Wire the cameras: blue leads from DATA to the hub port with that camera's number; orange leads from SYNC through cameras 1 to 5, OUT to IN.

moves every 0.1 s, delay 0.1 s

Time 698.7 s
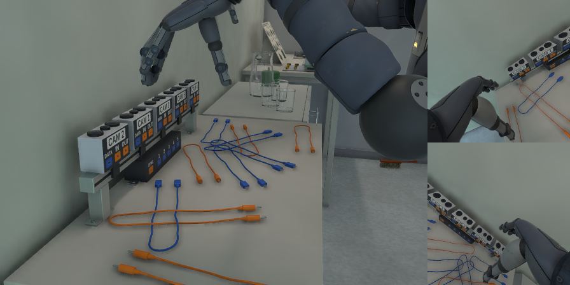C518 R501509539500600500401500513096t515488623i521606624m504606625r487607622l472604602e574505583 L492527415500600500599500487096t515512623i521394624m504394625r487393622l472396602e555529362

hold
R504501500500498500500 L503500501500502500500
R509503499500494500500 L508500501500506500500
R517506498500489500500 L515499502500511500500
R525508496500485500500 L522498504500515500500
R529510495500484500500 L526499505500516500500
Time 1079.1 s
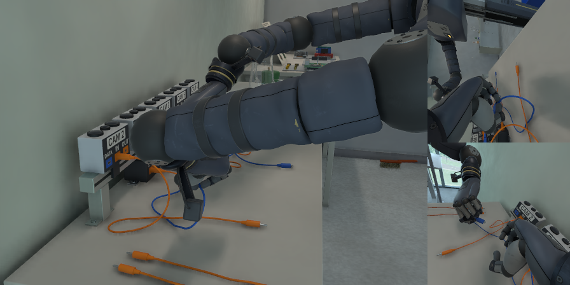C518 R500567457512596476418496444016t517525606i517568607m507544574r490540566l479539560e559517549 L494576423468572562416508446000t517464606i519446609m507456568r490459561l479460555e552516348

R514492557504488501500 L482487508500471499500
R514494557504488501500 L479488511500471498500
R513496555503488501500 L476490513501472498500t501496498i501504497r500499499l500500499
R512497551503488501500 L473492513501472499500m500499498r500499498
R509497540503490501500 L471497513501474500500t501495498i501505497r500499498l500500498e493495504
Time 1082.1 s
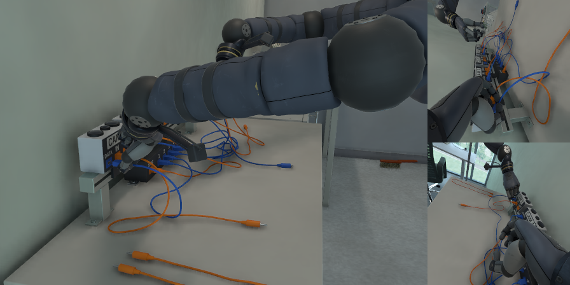C518 R509564494512599488437499422016t517525606i517568607m507544574r490540566l479539560e574514574 L462572433444580523472508404000t518463607i519446609m507456568r490458560l479460555e542514357

L494500503
R500500500 L494499502
L494499501
L493499501
Lt499496498i501504498r500500499l500500499
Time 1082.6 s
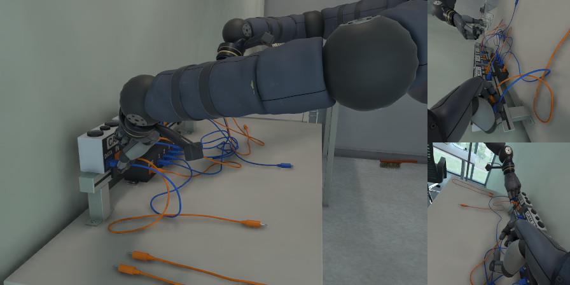C518 R509563494512599488438499422016t517525606i517568607m507544574r490540566l479539560e574514574 L460572434444580522473507404000t519463606i519446608m507456568r490458560l479460555e541514359

Li501505498m500500499
Lt499495498m500500498r500500498l500499498
Li501506497m500500497r500499498
Lm500500497r500499498l501499498
L494498501t499492497i501508496r500499498
L491497501501499501500m500499499l500499499
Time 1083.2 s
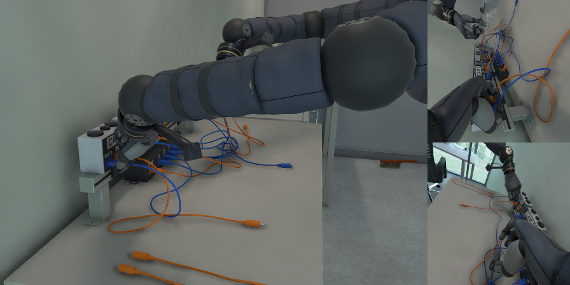C518 R509563494512599488437499422016t517525606i517568607m507544574r490540566l479539560e574514574 L460572434444580522473507404000t519463606i519446608m507456564r490457558l478459552e541514359

L488497501501498501500t500492496m500499499
L487497501r500500499
L487496501
Li502508496
L487496501
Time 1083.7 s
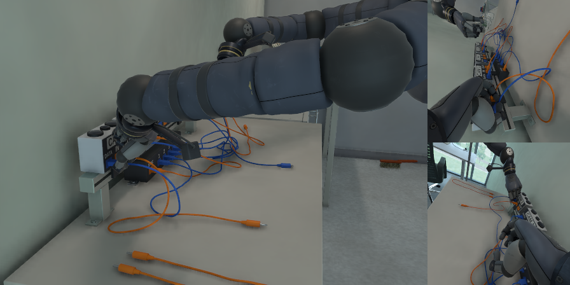C518 R509563494512599488438498422016t517525606i517568607m507544574r490540566l479539560e574514574 L459572434444580522473507404000t519463606i519446608m507455563r490457556l478458551e540515360

hold
hold
L492497500
L497499500
L501500500500500500500
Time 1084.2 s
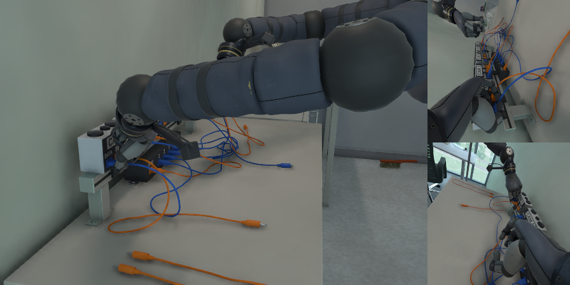C518 R509563494512599488437499422016t517525606i517568607m507544574r490540566l479539560e574514574 L459572434443579521474507404000t521462605i521446608m507455563r490457556l478458551e541515359

L504501499e501496497
L505501500
L504500500t499493497i499507496l500500499
Lt499494497i499505496m500501501r500500501l500501500
Lt499499499i499500498m500501505r500501502l501502503
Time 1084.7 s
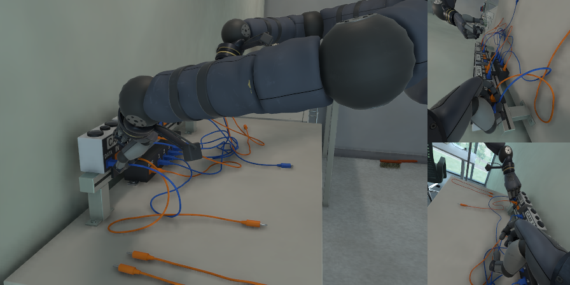C518 R508564494512599488437499422016t517525606i517568607m507544574r490540566l479539560e574515574 L460572434443580522474507404000t518463606i519447608m507455563r490457556l478458551e541514358

Lt500504500i499493499m500502508r500502505l501502506
Lt500505501i499492500m500500506r500502508l501502507
Lt500505501i499493501m500500503
Lt500502500m499500502r500501504
Li499497500m499500504r500500502l500500501
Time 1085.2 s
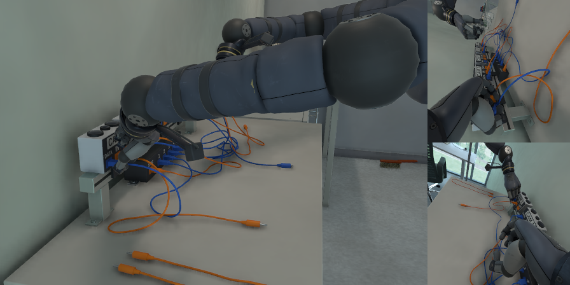C518 R509564494512599488437499422016t517525606i517568607m507544574r490540566l479539560e574515574 L461572433443580522474507404006t518468607i518438608m506457572r490460565l479461559e541513358

Lm500500502
L503497500m500500502
L508491499
L514484497i500501500
L520479495t500501500i500499500
L520480494t500504500i500497500
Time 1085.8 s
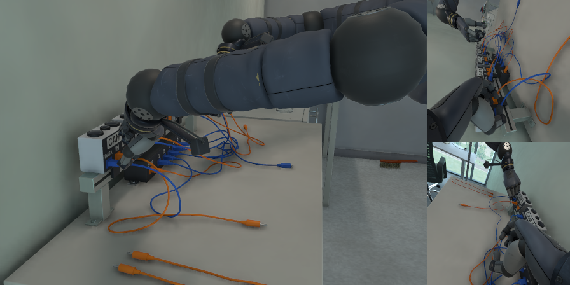C518 R508564494512599488437499422016t517525606i517568607m507544574r490540566l479539560e574515574 L465568433443580521474507404007t518468606i518437608m506457574r490460566l478461559e545510353

L515486496
L508493499
L503497500
L500499500
hold
